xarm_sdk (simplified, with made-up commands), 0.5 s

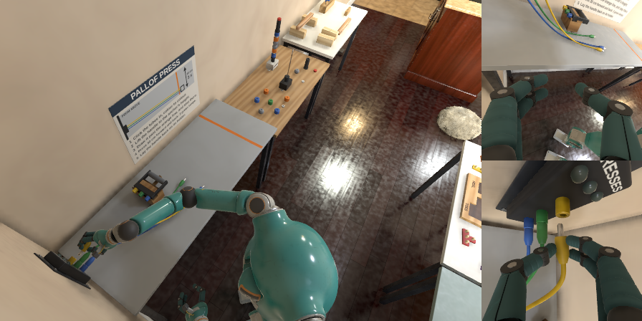R 725 -268 307, 82 -14 -56, 45 -47 76, 13, tips 0 -15 144, 12 14 146, -12 16 146. L 375 -36 163, 18 -84 -52, -88 -37 30, 40, tips 0 29 145, 12 -28 146, -12 -28 146. Base. Camera 281 214 1405, -19 -55 -81, -96 26 4
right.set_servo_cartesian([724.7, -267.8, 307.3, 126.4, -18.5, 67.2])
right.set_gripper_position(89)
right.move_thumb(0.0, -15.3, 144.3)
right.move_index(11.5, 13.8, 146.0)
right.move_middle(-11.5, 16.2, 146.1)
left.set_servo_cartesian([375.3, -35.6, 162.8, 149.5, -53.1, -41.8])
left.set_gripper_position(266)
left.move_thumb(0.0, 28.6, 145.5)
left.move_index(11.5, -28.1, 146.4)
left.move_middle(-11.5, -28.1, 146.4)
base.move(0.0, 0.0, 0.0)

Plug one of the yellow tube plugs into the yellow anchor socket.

right.set_servo_cartesian([734.6, -260.8, 310.4, 126.2, -18.1, 63.7])
right.set_gripper_position(0)
right.move_thumb(0.0, 4.3, 135.1)
right.move_index(11.5, -3.2, 138.9)
right.move_middle(-11.5, -2.7, 138.1)
left.set_gripper_position(268)
left.move_thumb(0.0, 28.9, 145.5)
left.move_index(11.5, -28.4, 146.4)
left.move_middle(-11.5, -28.4, 146.4)
